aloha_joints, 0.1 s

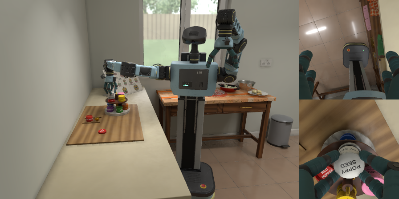R joints 104 36 79 106 79 89 -123, 43 -627 165, 0 0 -100, -94 35 0, 28, tips 19 -22 129, 19 23 130, -19 23 130, -19 -23 131. L joints 145 2 -139 41 -25 110 -64, 498 114 454, 0 0 -100, 0 -100 0, 112, tips 19 66 131, 19 -66 131, -19 -66 131, -19 66 131. Torso joints 643. Base. Camera 1590 -65 605, -94 -16 -30, -16 99 0
[2.539, 0.034, -2.418, 0.722, -0.437, 1.927, -1.116, 1.00, 0.019, 0.066, 0.131, 0.019, -0.066, 0.131, -0.019, -0.066, 0.131, -0.019, 0.066, 0.131, 1.819, 0.630, 1.384, 1.851, 1.372, 1.551, -2.141, 0.25, 0.019, -0.022, 0.129, 0.019, 0.023, 0.130, -0.019, 0.023, 0.130, -0.019, -0.023, 0.131, 0.643, 0.000, 0.000, 0.000]

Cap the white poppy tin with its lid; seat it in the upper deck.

[2.539, 0.034, -2.418, 0.722, -0.437, 1.927, -1.115, 1.00, 0.019, 0.066, 0.131, 0.019, -0.066, 0.131, -0.019, -0.066, 0.131, -0.019, 0.066, 0.131, 1.813, 0.629, 1.408, 1.860, 1.382, 1.529, -2.144, 0.12, 0.018, 0.014, 0.108, 0.019, -0.028, 0.089, -0.019, -0.028, 0.089, -0.018, 0.028, 0.090, 0.643, 0.000, 0.000, 0.000]
